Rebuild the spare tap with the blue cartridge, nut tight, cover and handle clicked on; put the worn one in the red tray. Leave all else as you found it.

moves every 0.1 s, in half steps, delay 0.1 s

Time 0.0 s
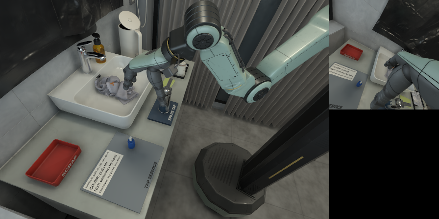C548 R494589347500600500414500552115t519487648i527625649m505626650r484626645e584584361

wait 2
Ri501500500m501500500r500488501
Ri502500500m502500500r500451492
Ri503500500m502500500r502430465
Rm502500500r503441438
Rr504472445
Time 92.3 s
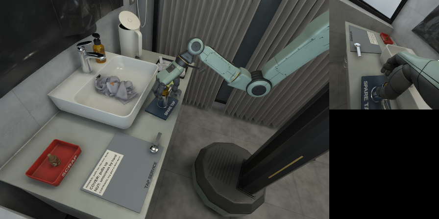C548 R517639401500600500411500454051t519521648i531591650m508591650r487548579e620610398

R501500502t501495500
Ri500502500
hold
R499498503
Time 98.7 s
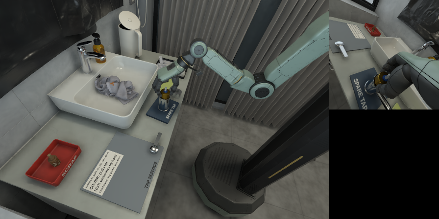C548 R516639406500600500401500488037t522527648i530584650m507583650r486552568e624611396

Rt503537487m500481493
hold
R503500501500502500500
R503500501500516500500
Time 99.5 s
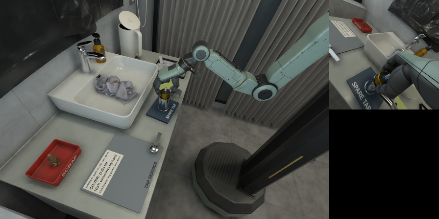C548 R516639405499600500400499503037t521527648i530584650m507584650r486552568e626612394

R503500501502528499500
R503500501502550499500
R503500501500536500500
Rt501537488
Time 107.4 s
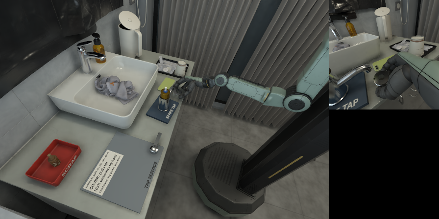C548 R539665436436571470457500590048t520522648i531589650m508589650r487549578e663615382

Rt502526494i499487497m500487496r500500497
Ri498486497r500500497
R501496502r500500497
R506478504r500501497
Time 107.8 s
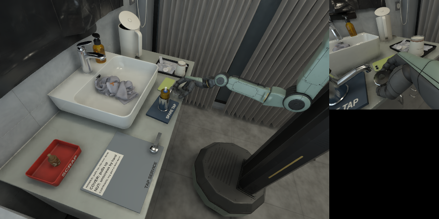C548 R539665436436571470457500590046t520523648i531588650m508589650r487549574e663615382

R513458506r500501497
R522438509
R526424513r500501497
R519414510500496500500
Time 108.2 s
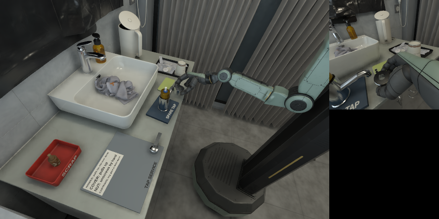C548 R543654438436571470458500591046t520523648i531588650m508589650r487550571e666614380

R506408504500492500500
R498404501500490500500r500501498
R495404498500490500500
R487418488500490500500
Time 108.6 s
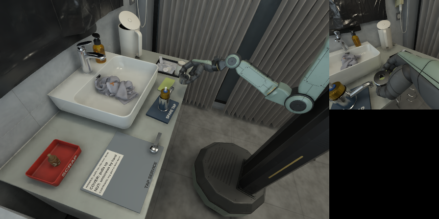C548 R544634439438571467453500588046t520523648i531588650m508589650r487551568e662615381

R478434476500488500500
R468452461498488501500
R457468448498490501500
R445484435500488500500
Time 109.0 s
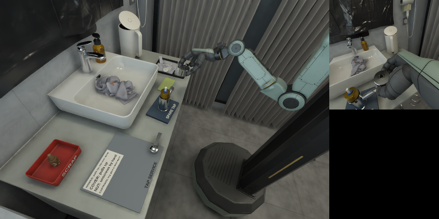C548 R539620432441571462446500584046t520523648i531588650m508589650r487551567e657615386

R441494428500488500500
R439498425501488502500
R443500428499488503500
R452502441498490501500
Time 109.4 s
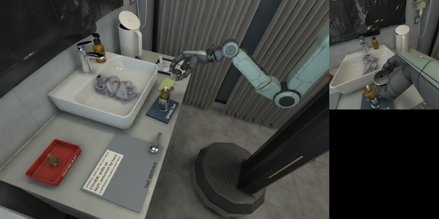C548 R526619416444571457439500579046t520523648i531588650m508589650r487551567e651615390

R461506455500494500500
R477516472500496500500
R491524486
R496516495
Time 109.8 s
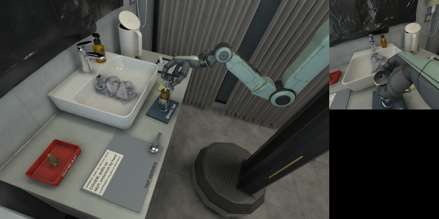C548 R518622407447571454435500576046t520523648i531588650m508589650r487551567e649615390

R500506500
hold
hold
R496512500
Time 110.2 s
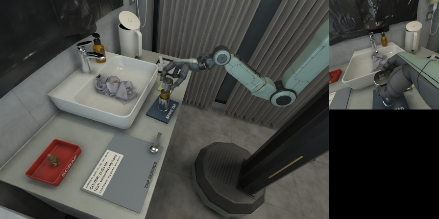C548 R518623406446571454435500576046t520523648i531588650m508589650r487551567e649615390

R492524501502500499500
R494530500
R498528501502500499500
R500516500
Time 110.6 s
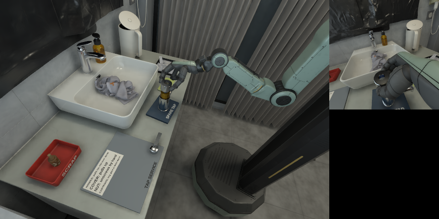C548 R517628407447572455435500576046t520523648i531588650m508589650r487551567e649615390

hold
hold
R500502500
R502504499499500498500
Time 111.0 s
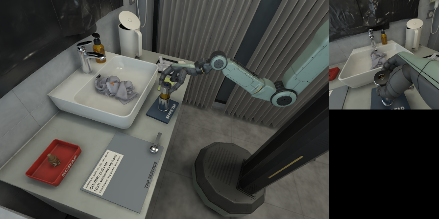C548 R517630407447572455435499576046t520523648i531588650m508589650r487551567e649615390

R502510499
R500512500
R500512500
R500510500
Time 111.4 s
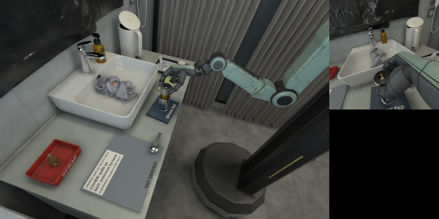C548 R517632406447572455435500576046t520523648i531588650m508589650r487551567e650615390

R500506500
hold
hold
R500518500t503538489i498480495m499481494r500500501
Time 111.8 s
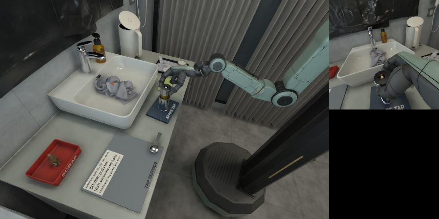C548 R517633406447572455435500576046t520523648i531588650m508589650r487551567e650615390

R500536500t505549482i498475493m499476491
R500538500t505550482i498474493m499475491
R501530502t505550481i497473493m499474491
R502528499r500500499
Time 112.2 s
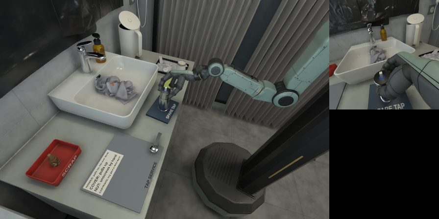C548 R517639407447572455435500576045t521523648i532587650m508588649r486551568e651615390

R501536497
R499536498
hold
R499522496
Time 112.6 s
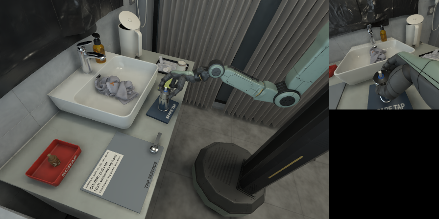C548 R517640407446571455435498576045t523523648i532588650m508587649r486551567e652615389

R499512496
R497506497
R499502498
R499502498
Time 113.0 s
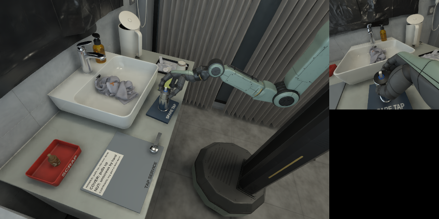C548 R517639407447572455435499576045t521523648i532587650m507587649r486551567e652616390

hold
hold
R499500498t504545485i497477494m500478493
R499496498t503538489i497480495m501481494r500501500
Rt503533491i498483496m501484495
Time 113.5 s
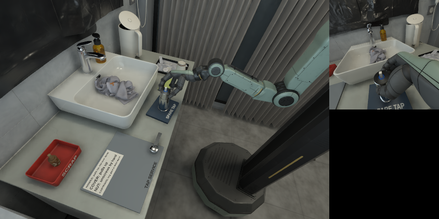C548 R517639407447572455435500576045t520523649i531588650m507588650r486552567e651615390

R499494498t503530493i498484497m500485496
Rt503528494i498486497m500486496
Rt503526494i498487497m500487496
Rt503525494
Rt503524495
Ri499488498m500488497
Rt504523496
Rt504521496i499489498m500489497
R499500498t504519496i499490498m500490497
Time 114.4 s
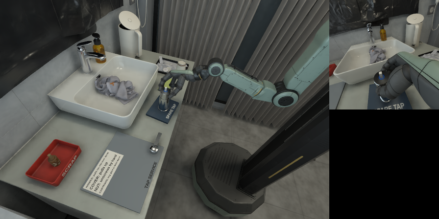C548 R517639407448572455435500576047t520522649i531588650m508588650r486552567e651615390

R499504498t503517497i499491499m500491498
Rt503516498
Rt503515498i499492499m500492498
hold
Ri499493498
Rt502511499i499495499m500494499
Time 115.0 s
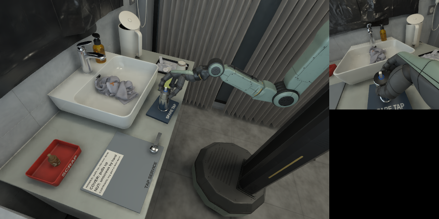C548 R517639407447572455435500576048t521521649i532589650m508589650r486552567e651615390

Rt501504500i500498500m500498500
Rt500499500i500500501m500501500
Ri500501500
Rt500499500m500501500
R499500498t500499500i500501500
Rt500497500i500503500m500502500
Rt500496500i500507500m500505500r500498504
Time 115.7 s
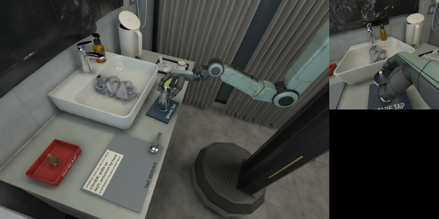C548 R517639407447572455435500576052t521519649i532591651m508591650r486552567e651615390

R500496500t499498500i499505500m500506500r500498506
R500476500m500503500r500499506
R500454500i499499500r500499507
R500440500m501499500r500499506
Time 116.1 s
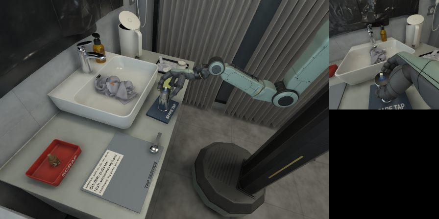C548 R517632406447572455435500576059t520517649i531595651m508596650r487550576e650615390

R499440498502498499500r500498505
R495454482505496496500
R491470460507492491500
R487484438510488488500
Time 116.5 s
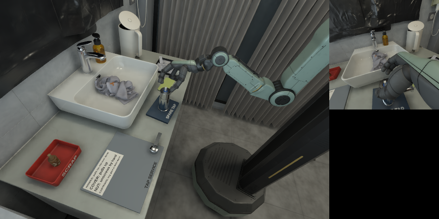C548 R516624402451575456433500574059t520517649i531595651m509595650r487548579e645615391

R483494421514484486500
R480500407518482485500
R480504401519482482500
R480508401519482482500
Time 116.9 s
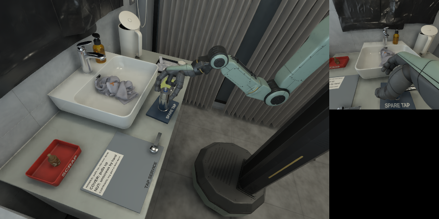C548 R513624383466586461424499565059t520517649i531595651m509595650r487548579e635614389

R480512401520482484500
R481518400520482486500
R482526402520482486500
R482536406520480486500
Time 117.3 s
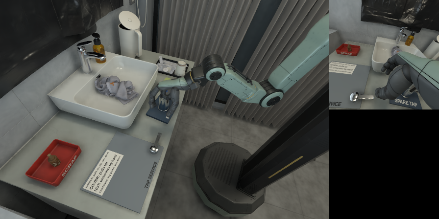C548 R509629361482594473416499554059t520517649i531595651m509595650r487548579e624611382

R482546413521480488500
R486560424521482488500
R489570436522484490500
R490576452521484492500
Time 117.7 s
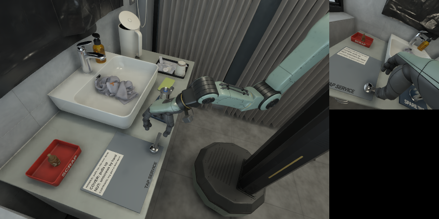C548 R506642344494599488409500542059t520517649i531595651m509595650r487548579e616608374

R495576470519484493500
R498562484515488494500
R498542494509492496500
R499520498
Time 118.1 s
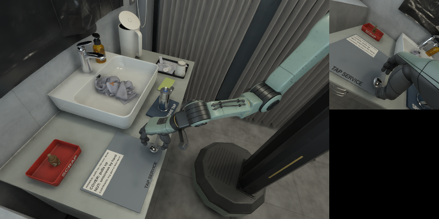C548 R505656340500600500406500533059t520517649i531595651m509595650r487548579e613606371

R501506502
hold
hold
R501518502t499502500i500497500m500498500
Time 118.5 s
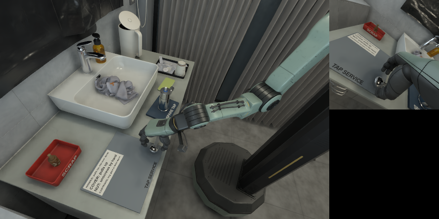C548 R505656340500600500405500533059t520517649i531595651m509595650r487548579e613606371

R503536501t499505500i500494500m500494500
R503538501i500494500
R502528499t500505499i500493499m500494499
R500516500t500505500i500493500m500494500
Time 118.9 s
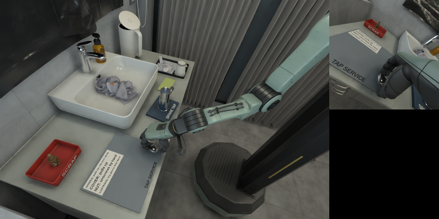C548 R506664340500600500405500533047t519522649i531588650m509589650r487548579e614606371

R500504500t500504500i500494500m500495500
Rt500504500i500495500m500495500
Rt500505500i500493500m500495500
Rt500505500i500493500m500495500
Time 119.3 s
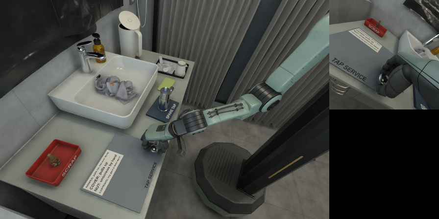C548 R506665340500600500405500533035t520527649i531581650m509582650r487548579e614606371

Rt500501500i500499500m500495500
Rt500503499i500497499m500499499
Rt501513497i499493498m499496498r500500499
Rt502522495i499488497m499492497r500500496
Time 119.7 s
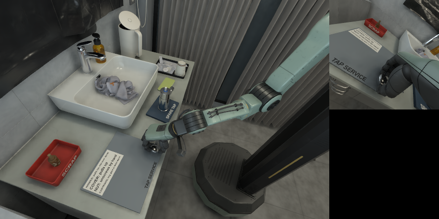C548 R506665340500600500405500533033t519528649i531578650m508580650r487548579e614606371

Rt502520495
Rr500500496
Ri498489497m500492497r500500497
R500496500r500500497
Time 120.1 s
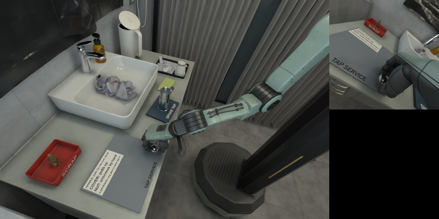C548 R506665340500600500405500533030t520529648i532578650m508580650r487548574e614606371

R500474500r500501497
R501448502
R502422510500502500500r500501497
R503406520500504500500t502521495i498488497m500491497r500501497
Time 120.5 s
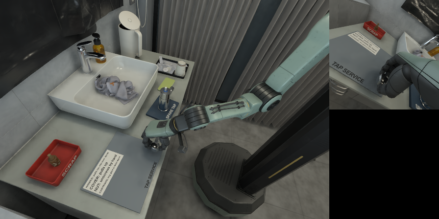C548 R506654341500600499406500533030t520529648i531578650m508580650r487549571e614606372

R504404533502504499500t502524494i498486496m500489496
R507410547502504499500t502526493r500501498
R509420563500504500500r500502499
R512430577499504498500
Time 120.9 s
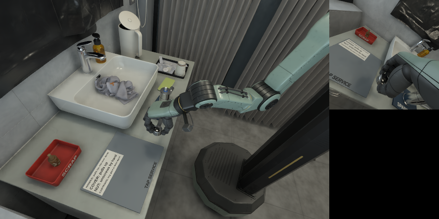C548 R508634351499600500407499536030t519529649i532578650m509579650r487551568e613607374

R514442587501504497500
R516454592502504499500
R516466599502504499500
R517474601499504498500
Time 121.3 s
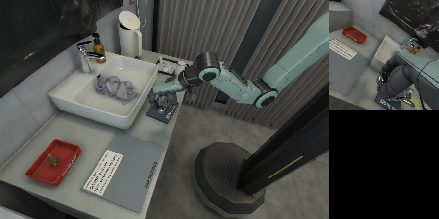C548 R511623371499600500408499539030t519529649i532578650m509580650r487552568e614608381

R516480603500504500500
R515486601502504499500
R515492597502504499500t503526493i497485495
R515496591502504499500
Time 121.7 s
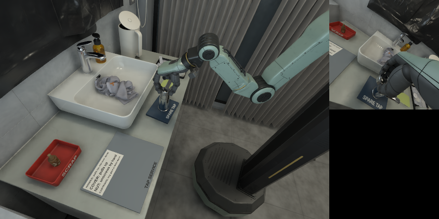C548 R515620394499600499409500541030t519529649i532577650m509579650r487552568e617609388

R512504570500504500500
R510512548
R505520526502502499500
R501520508
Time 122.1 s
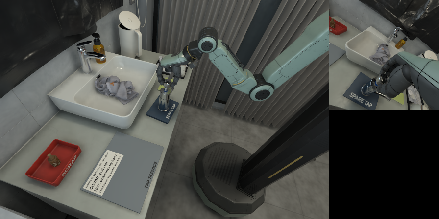C548 R517623405500600499410500543030t519529649i531577650m509579650r487552568e620610392

R500512500
R500504500
hold
hold
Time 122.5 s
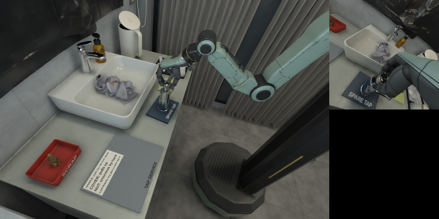C548 R517624406500600500410500544030t519529649i531577650m509579650r487552568e620610392

R497502499501500502500
R493504498
R496504500
R498504501501498502500
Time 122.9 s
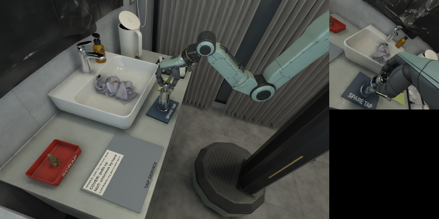C548 R516625406499600500410499544030t519529649i531577650m509579650r487552568e620610392

R500508500
R500508500500500500500
R500510500
R500510500
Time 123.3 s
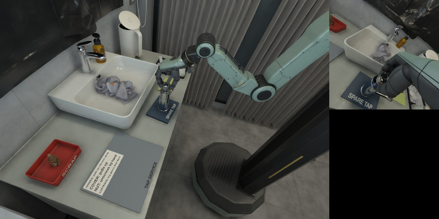C548 R516627406499600500410499543030t519529649i531577650m509579650r487552568e622611392

hold
hold
hold
R500510500t505539486i496479492m499483492
R500522500t507548479i496474489m498478489
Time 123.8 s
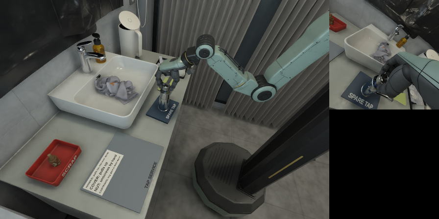C548 R516628406498600500410499543030t519529649i531577650m509579650r487552568e622611391

R502524499t507549478i496473489
R503524501t507550478i496473489m499477490
R501534502
R501542502
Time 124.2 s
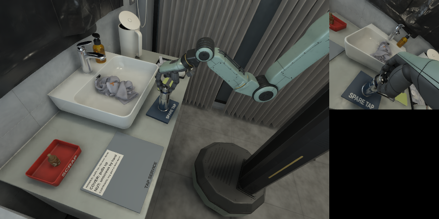C548 R516630405497600500410498543028t519530648i531577650m508579649r487552568e623611391

R500542500
R501538502
R501526502
R501514502
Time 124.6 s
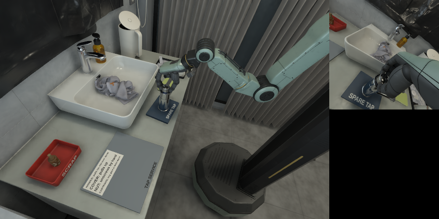C548 R516631405497600500410497543029t519530648i531577650m508579649r487552568e623611391

R501508502
R501502502
hold
R501502502
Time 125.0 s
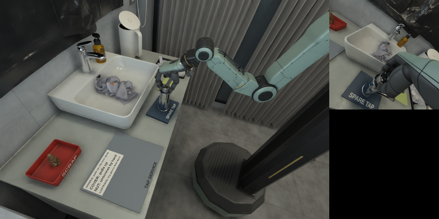C548 R516630405498600500410499543029t519530648i531577650m508578649r487552568e623611391

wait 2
R501498502t505545482i497476492m499480492r500500499
R501496502t504538487i497480494m499483494
R501494502t503533489i497482494m499485494
Rt503530491i497484495m500487495
Rt502528492i497485495m500488495
Rt502527493i498486496m500489496
